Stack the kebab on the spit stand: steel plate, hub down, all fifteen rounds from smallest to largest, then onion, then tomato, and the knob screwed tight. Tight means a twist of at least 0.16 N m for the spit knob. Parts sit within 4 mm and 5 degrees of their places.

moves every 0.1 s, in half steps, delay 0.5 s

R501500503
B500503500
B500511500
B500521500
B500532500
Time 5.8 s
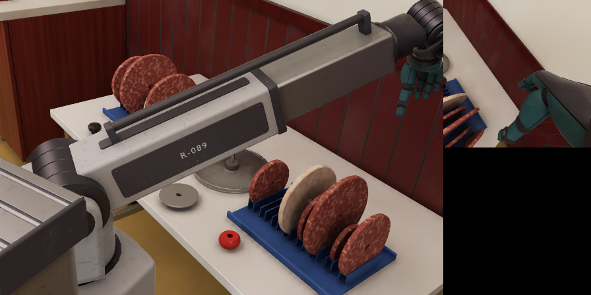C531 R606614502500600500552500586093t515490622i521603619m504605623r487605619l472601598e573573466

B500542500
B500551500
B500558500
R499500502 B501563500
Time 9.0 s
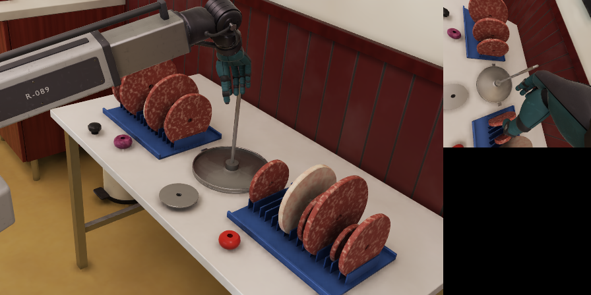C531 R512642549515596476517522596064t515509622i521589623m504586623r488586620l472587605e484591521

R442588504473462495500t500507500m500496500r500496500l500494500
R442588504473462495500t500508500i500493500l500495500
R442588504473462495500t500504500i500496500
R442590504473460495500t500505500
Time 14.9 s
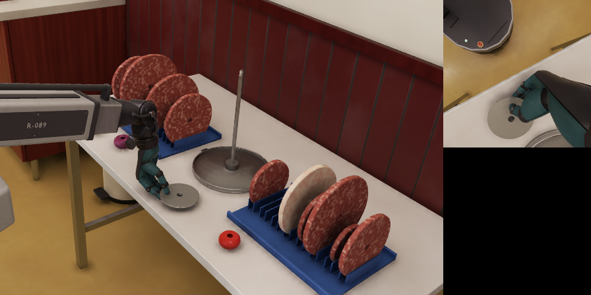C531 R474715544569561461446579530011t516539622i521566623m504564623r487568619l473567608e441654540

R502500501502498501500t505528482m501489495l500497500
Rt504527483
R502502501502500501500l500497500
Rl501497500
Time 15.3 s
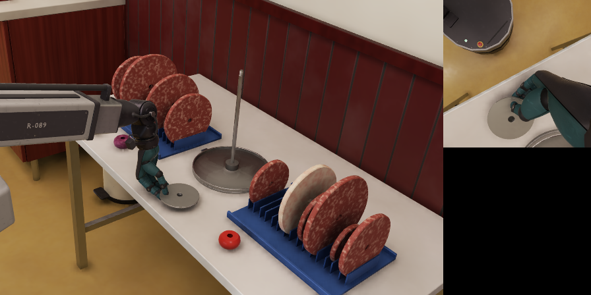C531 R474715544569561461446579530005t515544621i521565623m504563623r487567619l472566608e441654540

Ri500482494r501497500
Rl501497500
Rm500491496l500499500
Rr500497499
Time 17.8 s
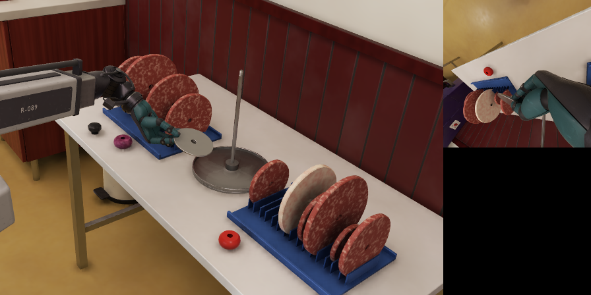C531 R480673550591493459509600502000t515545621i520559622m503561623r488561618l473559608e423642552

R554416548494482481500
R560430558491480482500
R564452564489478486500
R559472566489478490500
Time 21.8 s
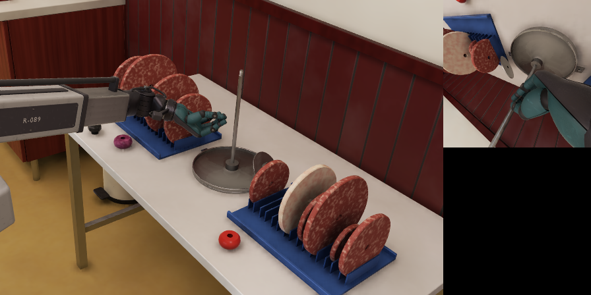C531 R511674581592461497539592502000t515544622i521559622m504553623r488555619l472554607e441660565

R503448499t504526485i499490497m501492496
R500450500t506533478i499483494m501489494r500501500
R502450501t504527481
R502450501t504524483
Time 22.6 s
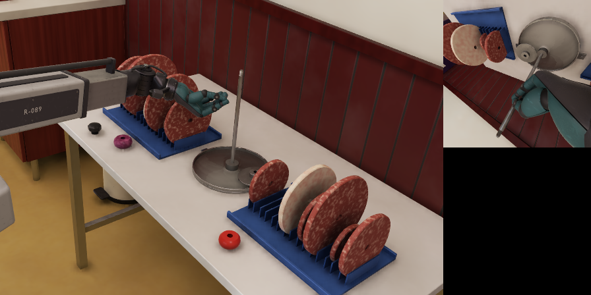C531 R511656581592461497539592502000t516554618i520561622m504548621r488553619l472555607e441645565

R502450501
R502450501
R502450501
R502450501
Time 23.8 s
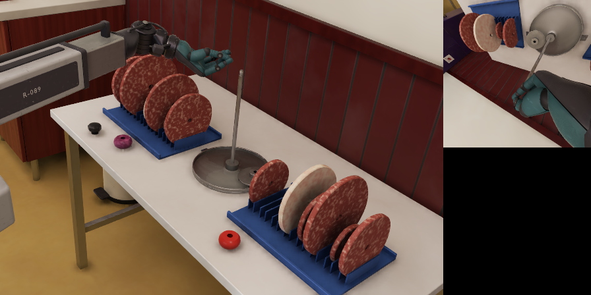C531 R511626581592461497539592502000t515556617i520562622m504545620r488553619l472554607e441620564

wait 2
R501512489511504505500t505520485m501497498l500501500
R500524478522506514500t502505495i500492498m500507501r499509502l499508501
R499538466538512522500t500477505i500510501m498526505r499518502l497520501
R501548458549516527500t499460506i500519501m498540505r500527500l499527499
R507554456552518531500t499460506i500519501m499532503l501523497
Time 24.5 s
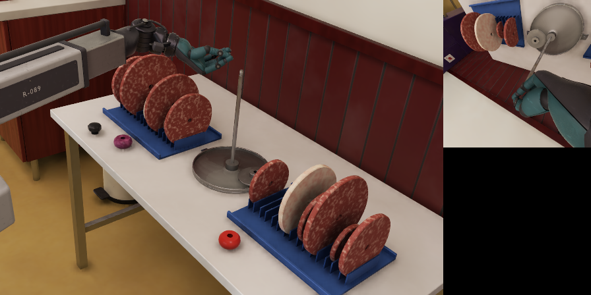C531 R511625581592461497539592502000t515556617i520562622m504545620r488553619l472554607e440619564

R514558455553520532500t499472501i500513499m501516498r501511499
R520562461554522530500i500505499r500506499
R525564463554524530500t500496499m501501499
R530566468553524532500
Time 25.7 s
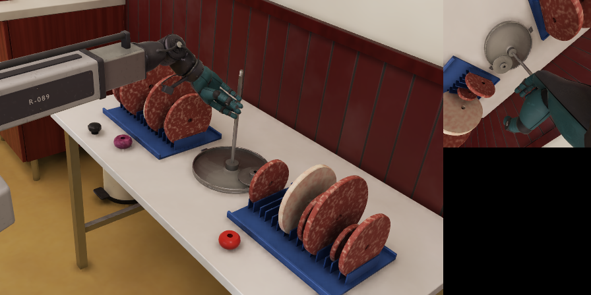C531 R519658560583534457511566574056t515512622i521583623m504583623r487584619l472585606e458620545

R544570524546532532500
R540570532546534532500
R536568539545534532500
R531564540541530530500
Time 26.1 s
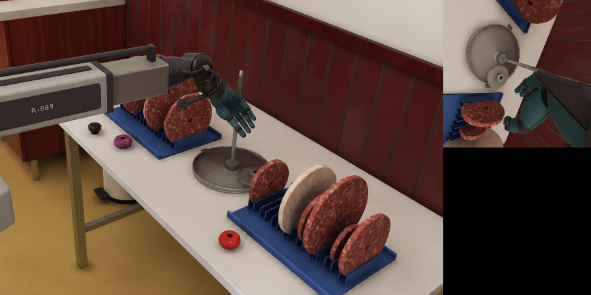C531 R526674560562567459518539590056t515512622i521583623m504583623r487584619l472585606e474626540

R526554538534524526500
R519542530526518520500
R512526522516512513500
R505514512508506506500
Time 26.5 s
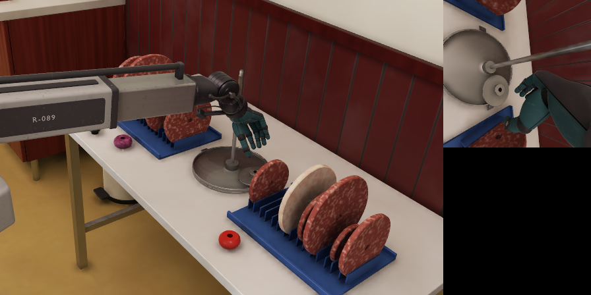C531 R534689565535590473534514593056t515512622i521583623m504583623r487584619l472585606e490636537

hold
hold
hold
hold
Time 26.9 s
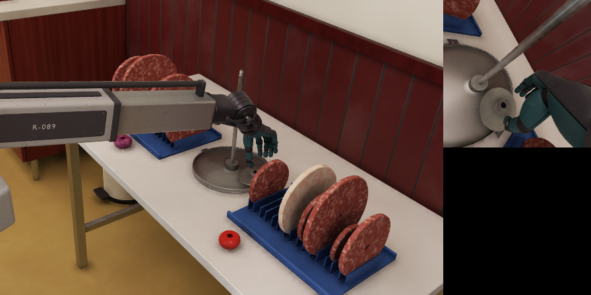C531 R539701573513599492550500587056t515512622i521583623m504583623r487584619l472585606e501647538

hold
R499498502
hold
hold
hold
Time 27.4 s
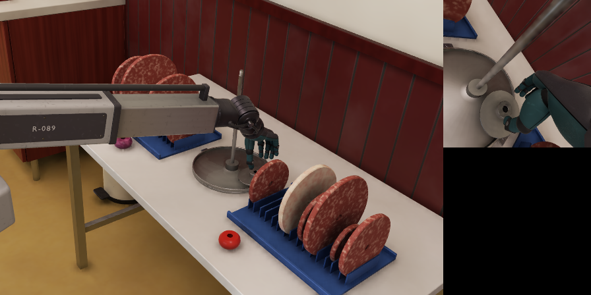C531 R540703575510599495552499585056t515512622i521583623m504583623r487584619l472585606e502648538

R500504500
R498508499
R498510499497502501500
R498510499
R497510501497500501500
R498512499497500501500
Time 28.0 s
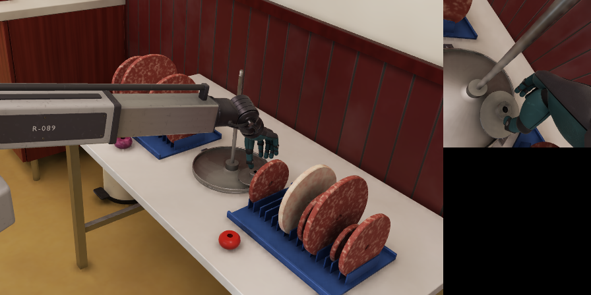C531 R539703575510599495552499585056t515512622i521583623m504583623r487584619l472585606e502648538

R498512499497500501500
R498512499497500501500
R500510500
R500512500
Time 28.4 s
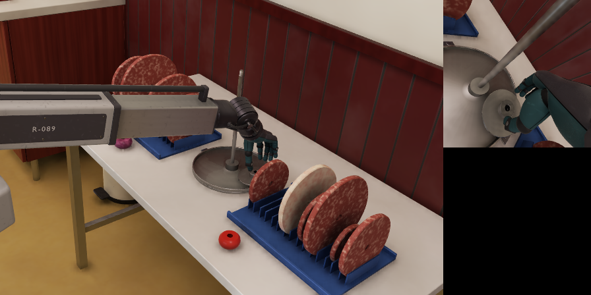C531 R539705574510599494553500585056t515512622i521583623m504583623r487584619l472585606e502650538

R501512498
R501512498
R502512501
R502512501
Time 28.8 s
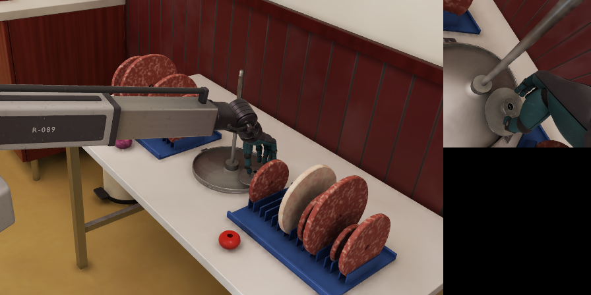C531 R539707574509599493553502585056t515512622i521583623m504583623r487584619l472585606e502651539

R502510501
R501510498
R500512500
R502512501
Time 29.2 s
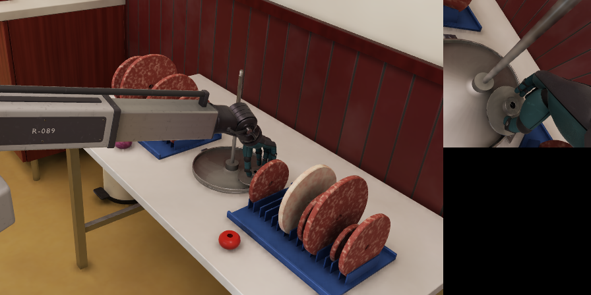C531 R539710574509599492553502585056t515512622i521583623m504583623r487584619l472585606e502653539

R502510501
hold
R500500500
hold
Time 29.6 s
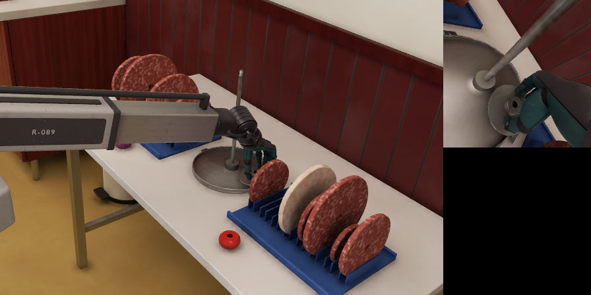C531 R539712574509599492553502585056t515512622i521583623m504583623r487584619l472585606e502655539

hold
hold
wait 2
Rt500503500i500495500m500497500r500497500l501497501
Rt500505500i500493500m500495500r500495500l501495501
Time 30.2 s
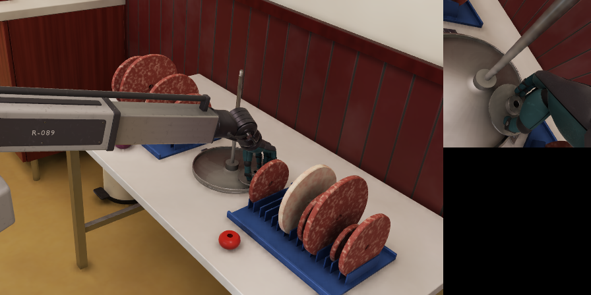C531 R539713574509599492553502585056t515512622i521583623m504583623r487584619l472585606e502656539

R500498500r500495500
Ri500495500m500495500r500495500l500496501
Ri500495500m500495500r500495500
Rm500495500r500495500
Rt499502500i500496500m500495500r500495500l500496501
Rt499503500i500497500m500495500r500495500l500495501
Rt500504500i500496500m500495500r500495500
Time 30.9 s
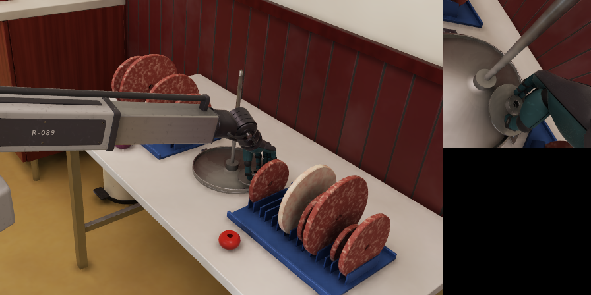C531 R539713574509599492553502585047t516516622i521577623m504579623r487580619l473580607e502656539

Rt500505500i500502500m500501500r500495500l500495500
Rt500505500m500502500r500495500l500496500
Rt500504499i500498500m500498500r500496500l500496500
Rt501512497i500492499m500494499l500496500
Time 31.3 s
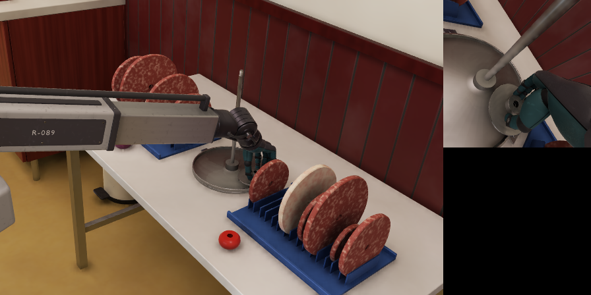C531 R539713574509599492553502585040t515518622i521572623m504573623r487573619l472577607e502656539

Rt502521493i500487498m500492498
Rt503526491i500486497m500491497
hold
Rt502526491i499484497m501491498r500498500l500498500
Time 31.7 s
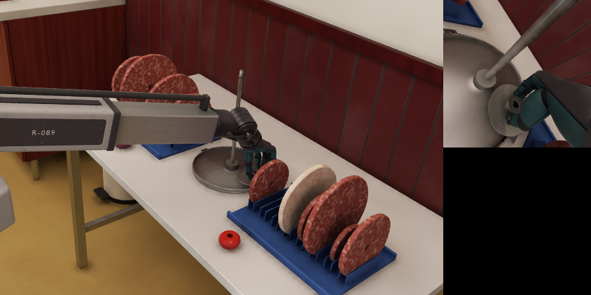C531 R539713573509599492553502585037t515521622i521573623m504573623r487567619l472571608e502656539

Rt502527490
Ri499483496m501491497
R499496502t502528490i499482496m501490497
R499482502
R498468499t503528489
R496454494
R486446484
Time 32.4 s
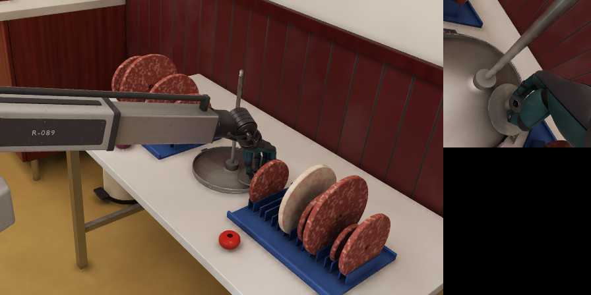C531 R539713573509599492553502585031t515524622i521570623m504570623r488564619l472566608e502656539

R466444465499504502500
R444450451501506503500
R427466445502508501500
R415480450504510502500
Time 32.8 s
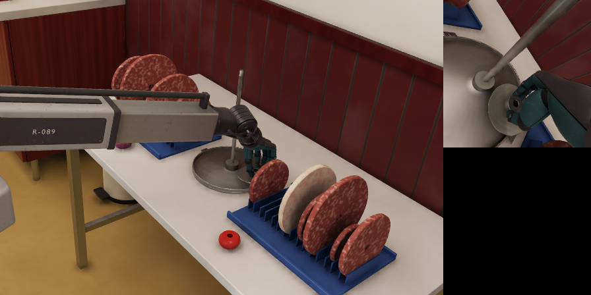C531 R539710574509599492553502585031t515525622i521570623m504571623r488564619l472566608e502654539

R405490463503512504500
R402494482502514505500
R401496506502514505500
R403498527503514504500t502527490m501488496
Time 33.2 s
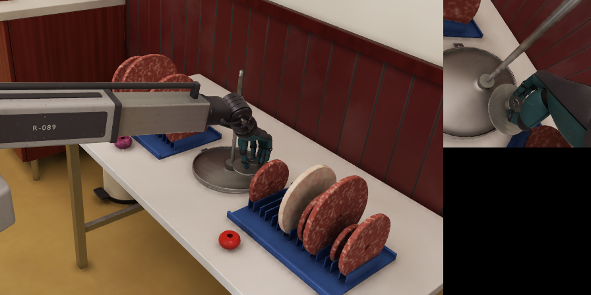C531 R532699567508599492555502584031t515525621i521571623m504571623r488564619l472566608e495644532

R404498543503514504500
R409498550503512504500
R412496554503510504500
R412498554503510504500
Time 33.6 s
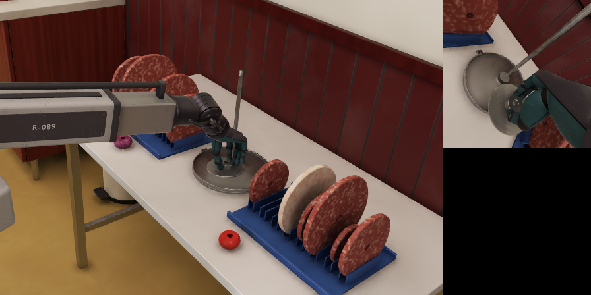C531 R513697559506600494562501579031t515525621i521571623m504571623r488564619l472566608e475642524

R410498553503510504500
R409498550504508502500
R408498548504508502500
R409498546501506503500
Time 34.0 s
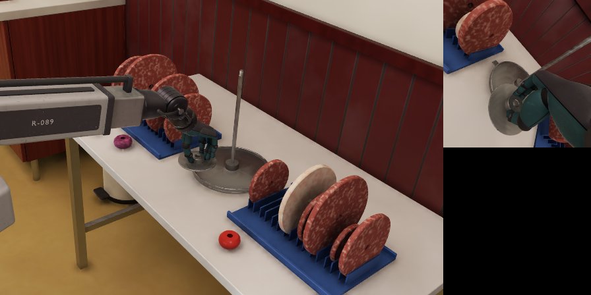C531 R493697566503600496569501572031t515525622i521571623m504571623r488564619l472566608e456642530

R408498548501506503500
R408498548501506503500
R408498548501504503500
R409498550502502501500
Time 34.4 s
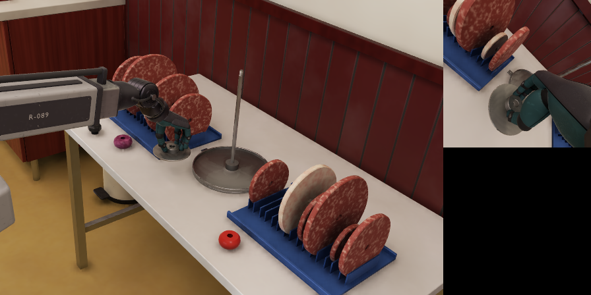C531 R474696577502600498574500567031t515525622i521571623m504571623r488564619l472566608e439641538

R413498552502502501500
R416498556501502503500
R418498559
R418498564
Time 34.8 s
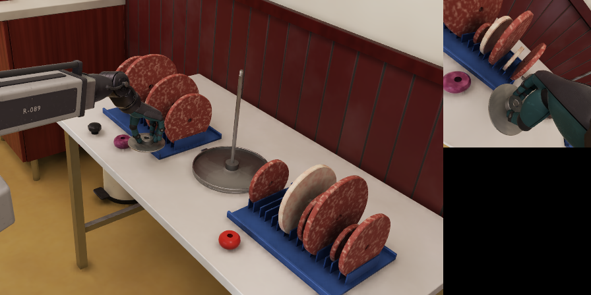C531 R454696587501600499577500563031t515525622i521571623m504571623r488564619l472566608e423641546

R420498565
R422500566
R424502569
R426502570
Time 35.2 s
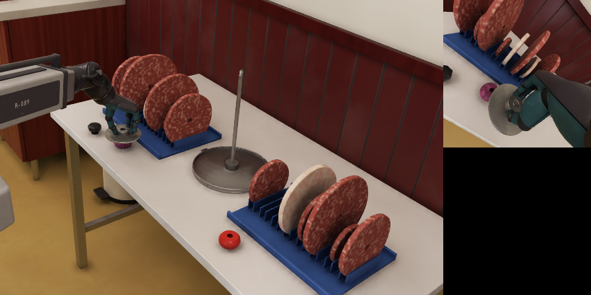C531 R435696598500600499579500562031t515525622i521571623m504571623r488564619l472566608e407641555

R427504573502500501500
R429506574
R432510573
R435514575
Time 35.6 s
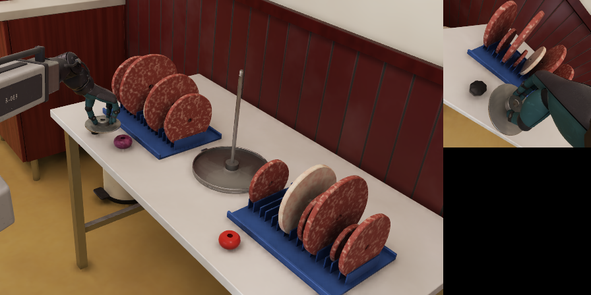C531 R418697611500600499579500562031t515525622i521571623m504571623r488564619l472566608e394642567

R441522569
R450528560t502526490i499481495
R465530543
R479530528
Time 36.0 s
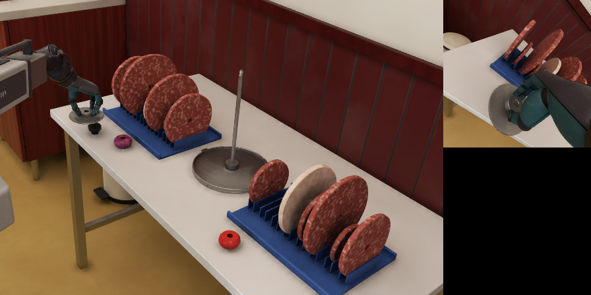C531 R402698626500600499579500562031t515525622i521571623m504571623r488564619l472566608e381644582

R490528515
R495520506
R499512502
R500506500
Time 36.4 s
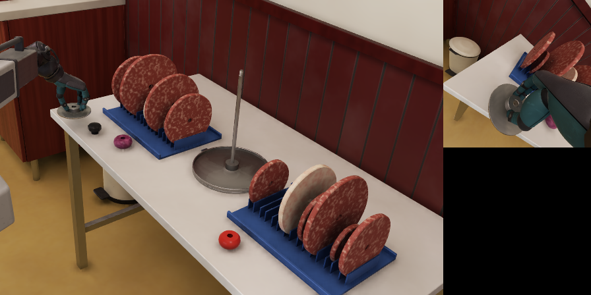C531 R389703641500600499579500562031t515525622i521571623m504571623r488564619l472566608e370648596

hold
hold
hold
hold
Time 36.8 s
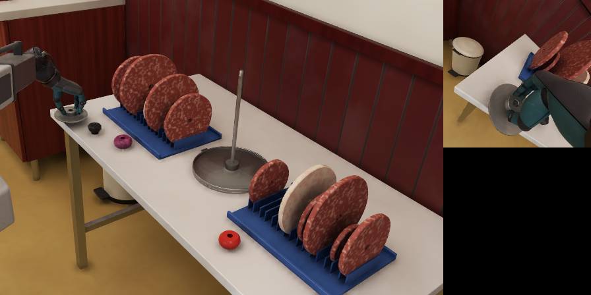C531 R385709645500600500579500562031t515525622i521571623m504571623r488564619l472566608e368653600

hold
R503496499
hold
R503496499
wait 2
R503498499
R501502498499500497500
R499506497
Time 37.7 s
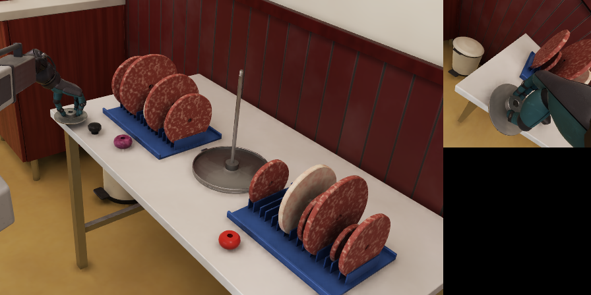C531 R385711645500600500579500562031t515525622i521571623m504571623r488564619l472566608e368654600

R496506498499500497500
R496506498500500496500
R497506496500500496500
R499506497499500497500
R501506498
R501508498498500499500t503526491m500487495
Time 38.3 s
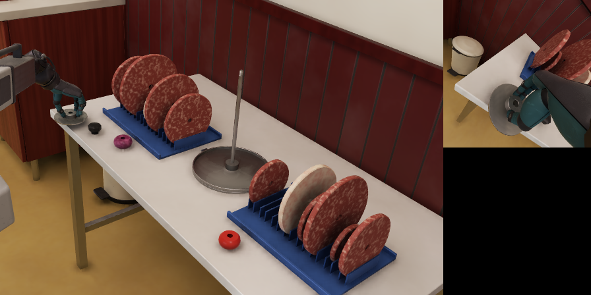C531 R385712645501600499579500562031t515525622i521571623m504571623r488564619l472566608e367655600

R501508498
R500506500
R502506501
R502506501
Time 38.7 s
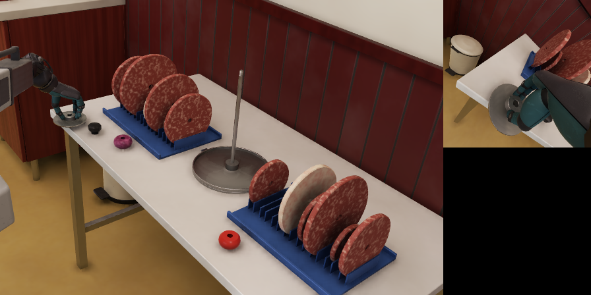C531 R384714644504600499579498562031t515525622i521571623m504571623r488564619l472566608e365657600

R502496501
R503496499
hold
hold
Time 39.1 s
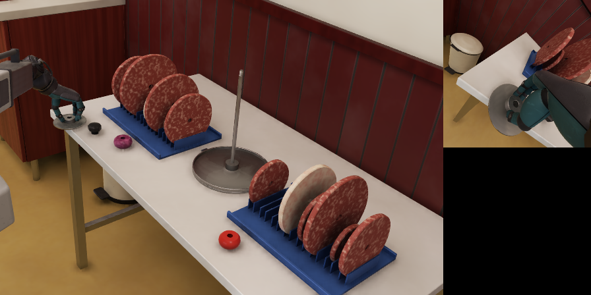C531 R384716644504600498579498562030t515524622i520570623m503570623r488564619l472566608e365659600

hold
hold
R502500501t501524492i500484496m501490496
Rt500511498i500493499m501496499
